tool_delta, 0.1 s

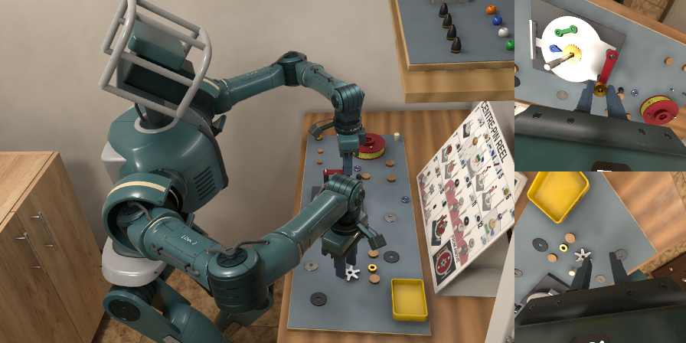R 97 872 783, 0 100 0, -62 0 -79, 33. L 145 863 1119, -1 100 0, 4 0 100, 24. Base. Camera 976, -7 60 79, 99 11 0

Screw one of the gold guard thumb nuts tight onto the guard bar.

R500500500 L500500500500500507491 B500500500
